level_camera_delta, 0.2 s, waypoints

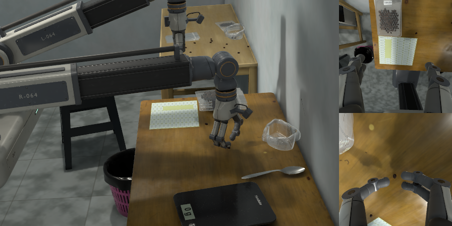R 122 746 1313, 3 100 1, -64 2 -77, 21, tips 0 -20 130, 12 18 130, -12 19 131. L -5 561 1578, 0 100 0, 0 0 -100, 126, tips 0 75 145, 12 -74 147, -12 -74 147. Camera 766, -3 44 90, 100 7 0

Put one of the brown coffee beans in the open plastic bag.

R501501500500497499501t500500500i500500500m500500500 L500500500500500500500
